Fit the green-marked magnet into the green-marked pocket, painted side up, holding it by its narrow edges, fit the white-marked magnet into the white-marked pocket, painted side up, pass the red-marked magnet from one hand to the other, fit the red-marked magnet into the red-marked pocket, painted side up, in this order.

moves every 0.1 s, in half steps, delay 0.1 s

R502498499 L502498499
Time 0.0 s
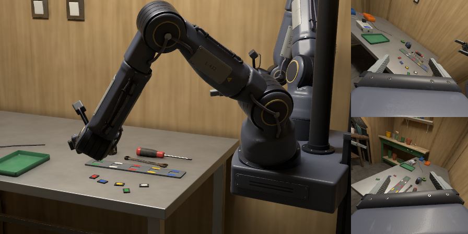C514 R531590725401512497493467594110e609508734 L448606632491519598593466515110e492527565

L506506506498500501500
L511520517495502503485
L520536528488502502500
L525548539478504505470
L529556546469506510500
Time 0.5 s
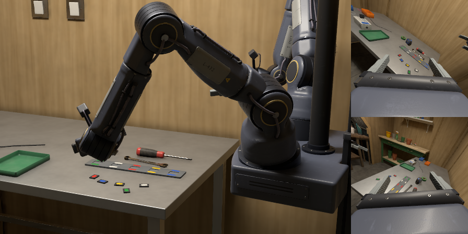C514 R531590725401512497493467594110e609508734 L451611636492525596594468516110e491528567

L532562551464506510460
L533568553462506509471
L532568551464506510471
L532568551464506510500
R502500499 L530568552462506509484
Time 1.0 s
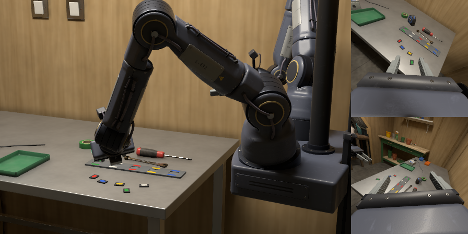C514 R531590725401512497493467594110e609508734 L459629650494554584597483518049e488527577

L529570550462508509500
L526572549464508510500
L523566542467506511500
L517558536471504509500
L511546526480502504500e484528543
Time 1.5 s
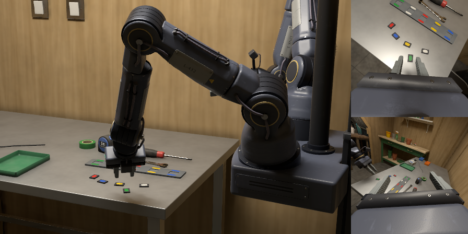C514 R531590725401512497493467594110e609508734 L465648663492577563599497515034e482532592

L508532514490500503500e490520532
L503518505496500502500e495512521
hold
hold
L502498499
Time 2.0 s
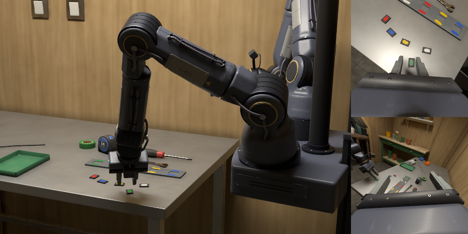C514 R531590725401512497493467594110e609508734 L466655666492582557599500514034e480536599

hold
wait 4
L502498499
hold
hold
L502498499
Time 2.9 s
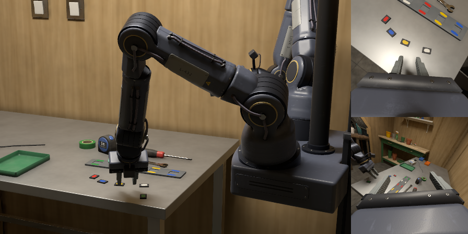C514 R531590725401512497493467594110e609508734 L466654666492581557599500514034e480536599

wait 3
L511492487500502500500
L523486476500506500500
L537478462500510500500
L547478452500514500500
L549494456500514500500
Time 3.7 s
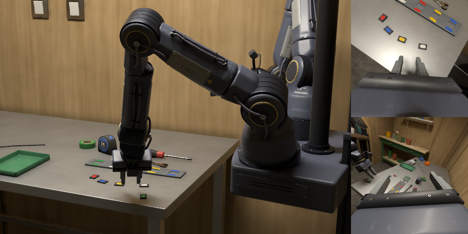C514 R531590725401512497493467594110e609508734 L471652662494582558599500510034e482533596

L546512466500514500500
L526520486
L512520498500504500500
L505512502
L503504501
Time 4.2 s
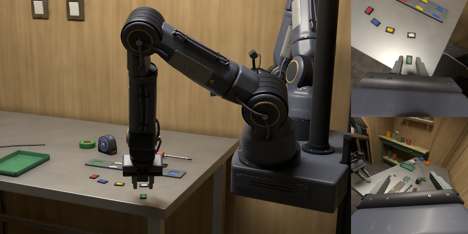C514 R531590725401512497493467594110e609508734 L479654655499582558600500501034e482533592

hold
hold
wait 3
L500510504
L500522509
L500526509
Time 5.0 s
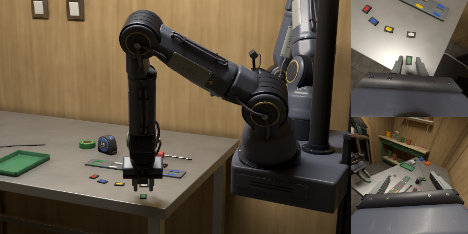C514 R531590725401512497493467594110e609508734 L479656656499582558600500501034e481535593

L501522506
L501516502
L500510500
L502504499
hold
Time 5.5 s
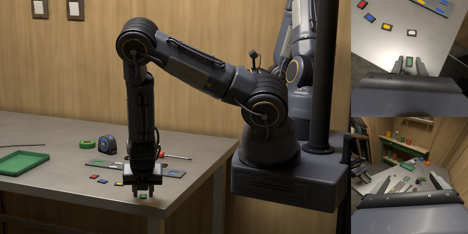C514 R531590725401512497493467594110e609508734 L479660657499581558600500501034e479539597

hold
L502500499
L502496499500500500466
hold
L502496499
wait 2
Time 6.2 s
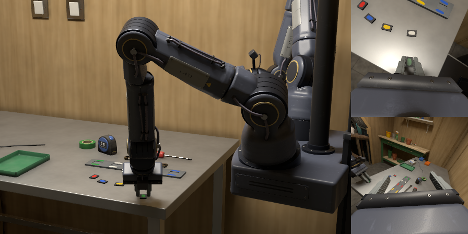C514 R531590725401512497493467594110e609508734 L479660657500582558600500501019e479539596

hold
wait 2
L498486508501502502500
L492472518502500504500
L481466537497496504500
L473470555492490502500
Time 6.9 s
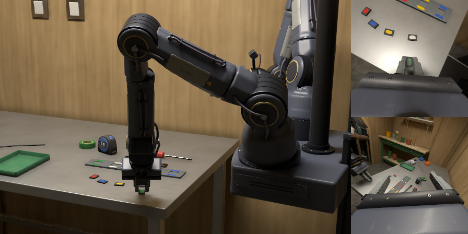C514 R531590725401512497493467594110e609508734 L477656660498581558600501501018e480537596

L465474573487482500500
L458478582484474500500
L457482584484470500500
L458488582484470500500
L457490580487466500500e519508583
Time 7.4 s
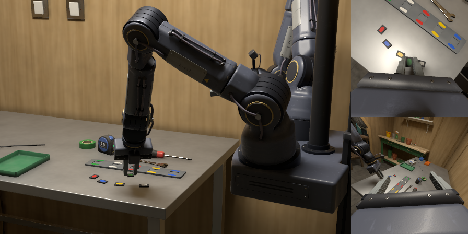C514 R531590725401512497493467594110e609508734 L467651681488588546598502521018e483534610

L460492574488466499500e523510585
L464494569489466501500e526514582
L465496566490466503500
L466498564493464504500
L465498562496464505500
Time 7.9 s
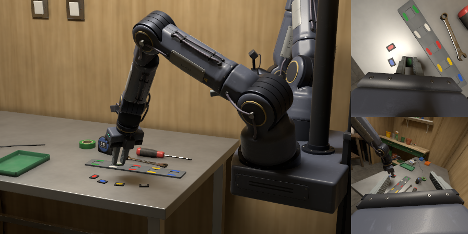C514 R531590725401512497493467594110e609508734 L457650701476592530586506550018e488538630

L468502558497464506500
L468502555499464507500
L469502553499464507500
L470504550500466509500
L469506548503466510500
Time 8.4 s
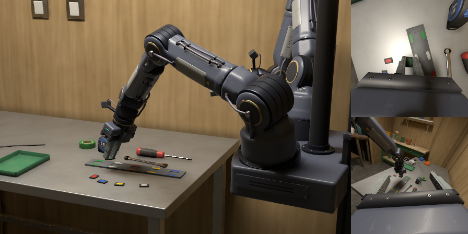C514 R531590725401512497493467594110e609508734 L448651716464592517564511576018e495548648

L470508546506466511500
L471510543507470510500
L473514539510476510500
L479512525509484509500
L486510512507490505500
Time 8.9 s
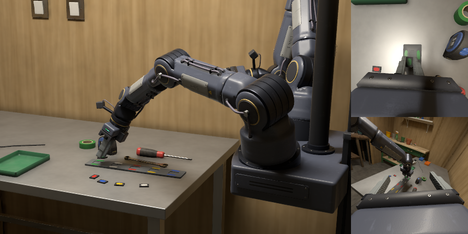C514 R531590725401512497493467594110e609508734 L440654728452587511540511591018e502566660

L493504504
L497502499
hold
hold
hold
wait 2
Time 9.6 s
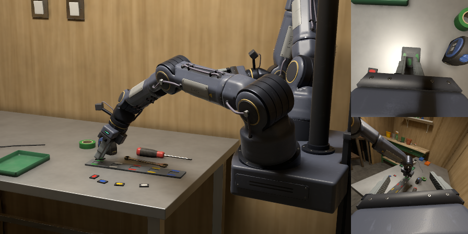C514 R531590725401512497493467594110e609508734 L439655730451586512538509592018e503571661

L496502500
L490508503
L490512503
L494510501
L496506502
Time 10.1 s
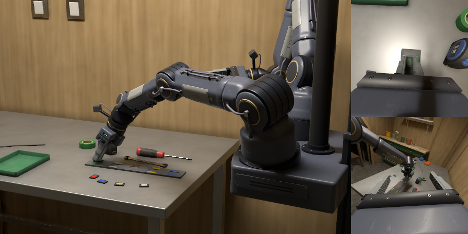C514 R531590725401512497493467594110e609508734 L437658730451586512538509592018e503576661

L498502501
L499500503
L499500503
L498500501509500504500
L499500498515500508500
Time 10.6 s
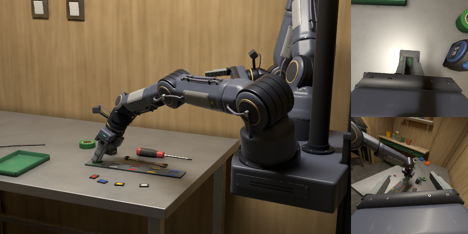C514 R531590725401512497493467594110e609508734 L436659732450586512538509592018e504581662

L502500495517500507500
L503500496514502504500
L503500496
L503500496503500501500
hold
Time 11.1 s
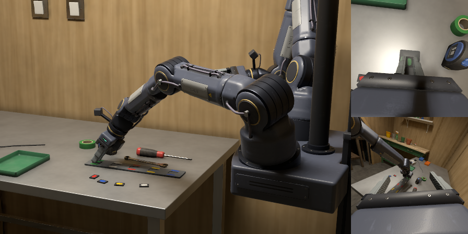C514 R531590725401512497493467594110e609508734 L436659731447582522538500592018e502571660

hold
hold
L501500497500500500510
hold
hold
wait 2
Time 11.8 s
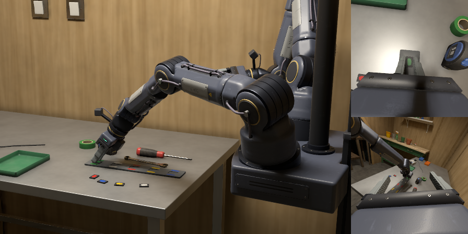C514 R531590725401512497493467594110e609508734 L436659732446581522538500593028e502571660

hold
L501498497
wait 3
R492508489496494497500 L502482495
R482518480491488496485 L502462490498502501500e504462500
R474528473488482490500 L500440479496508505500
R472534469488480482470 L503430464494512506500
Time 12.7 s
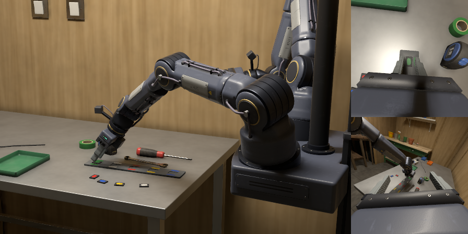C514 R529592723401513492488470595110e608509736 L436655731446581522538500592028e502566660

R469534464487476475500 L505424441492516506500
R468534465489476474460 L506432422489518506500
R468538465491478471467 L507442412491516505500
R468540465492480468466 L506450406492512502500
R464540463495480466500 L506456397493510499500
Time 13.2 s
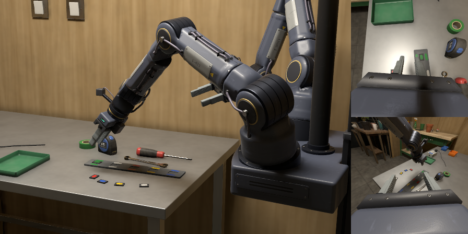C514 R520602715410531470464486592069e601511737 L437638715445580524551510586028e503540652

R461542462497484465480 L507464394493508499500
R460546460501488463500 L506470392e513438452
R459548458503490464500 L507474394498502496500e514444454
R456550456507494462500 L507478394500500496500e509452450
R452554453510498463500 L508480392502498495500e507456446
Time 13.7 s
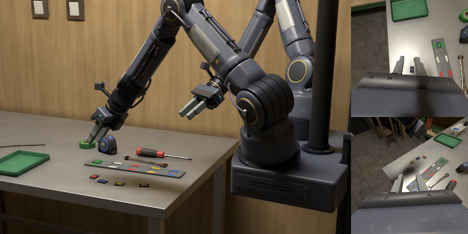C514 R510614705430557457449502586034e588512737 L439629688447581524556513582028e507521638

R451558451513506466500 L508484392503496494500
R452558453517510468500 L507484394506492494500
R461552457517512473500e424530482 L508488409504492495500
R465546464515512481500e447554519 L509490423505492497500
R468540470513514486500e452560526 L506494431505492497500
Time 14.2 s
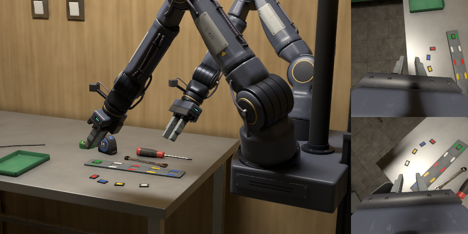C514 R497630693450580468455507589034e565517731 L441624660450583525553507584028e510511626

R467546468514520488500e438562508 L507494424506490499500
R459552461514530492500e423572491 L506492406509486500500
R459554461511536499500e424582489 L509492407507484501500
R461550466507536505500 L507492419504484500500
R467546472500534509500 L506494444502488499500
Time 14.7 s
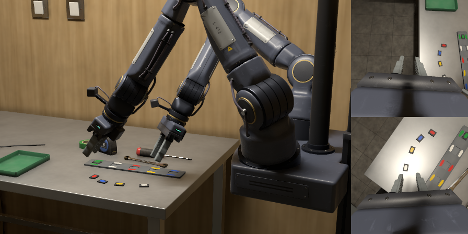C514 R486643683453587489476500597034e548536733 L442622638448582525544501590028e514507624

R473544478497530511500 L503496464500492500500
R481536485497520506500 L502498483
R489526492499512503500
R496514497
hold
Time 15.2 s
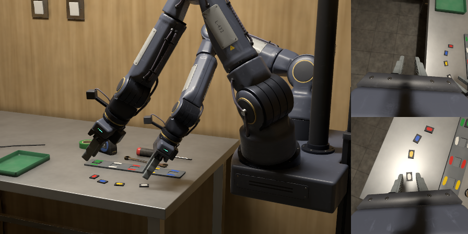C514 R479654678447585500499499600034e538552731 L443622629446581522538500593028e514506621

hold
hold
L502498499
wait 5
R502496499 L503498501
hold
hold
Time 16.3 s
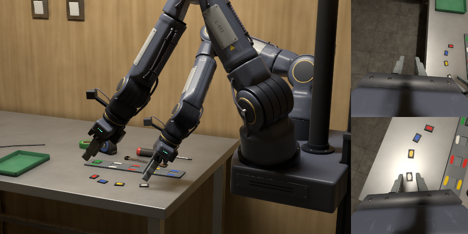C514 R479654678446584500499499600034e538553730 L443621629446582522538500593028e514506621

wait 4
R497510499
R493522499
R492526498
R495522498498500501500
R497516499
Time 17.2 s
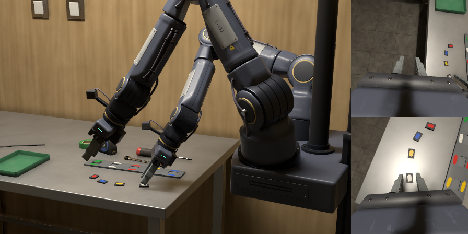C514 R478658678446584500499499600034e536557730 L443621629446582522538500593028e514506621

R500510500
hold
hold
R502500499
R502496499500500500466
hold
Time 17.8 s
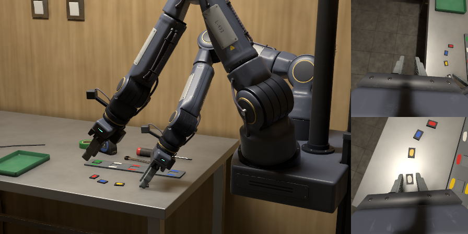C514 R477660678446584500499500600034e536559730 L443622629446582522538500593028e514506621

hold
hold
hold
hold
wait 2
R499484507
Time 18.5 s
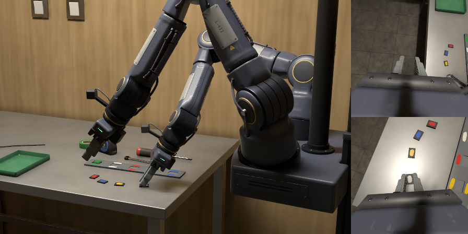C514 R477660678446584500499500600019e536559730 L443621629446582522538500593028e514506621

R495470516500502500500
R487462534497508499500
R477462555496514497500
R468468576495520496500
R462478591493524495500
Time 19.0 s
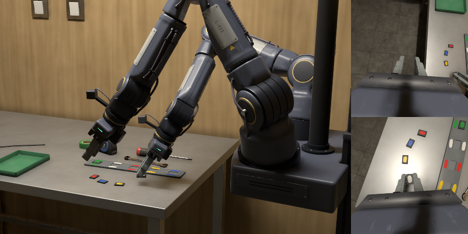C514 R474653685447585501505501600019e539551732 L443621629446582522538500593028e514506621

R460488594493524495500
R456494596494522497500e515504519
R456502592495522496500e508522519
R458508586495522496500
R462514573496520497500
